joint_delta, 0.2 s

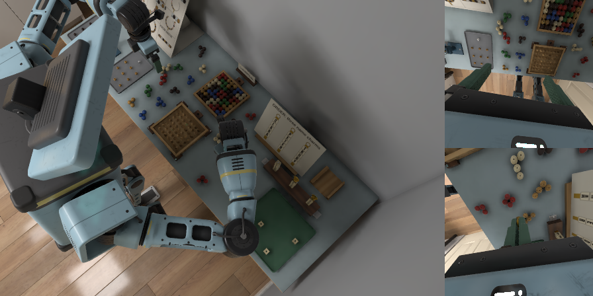R joints 83 45 -79 109 75 -91 -30, 434 -206 125, -1 0 -100, 100 5 -1, 4. L joints 107 47 -79 122 98 -100 75, 381 193 292, 0 0 -100, 0 -100 0, 110. Torso joints 487. Base. Camera 215 -527 1310, 17 29 -94, 82 -57 -3

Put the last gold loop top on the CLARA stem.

R536516501428530505224496 L501500501501501499501500 B500500500
